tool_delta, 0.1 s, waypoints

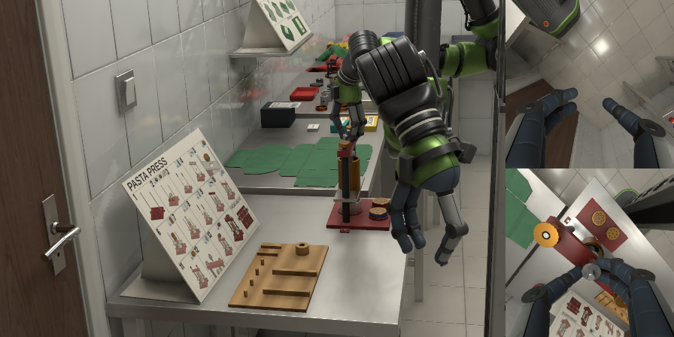R 209 517 1761, 0 100 -1, 57 -1 -82, 16, tips 0 -17 144, 12 17 146, -12 16 146. L 203 412 857, 0 100 0, 49 0 -87, 36, tips 0 27 145, 12 -26 146, -12 -26 147. Base. Camera 1522, -2 32 95, 100 7 0

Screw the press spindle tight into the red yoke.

R501502500501500577485t500540473i500467483m500469484 L500501500500500500499t500499500i500500500m500500500 B500500500
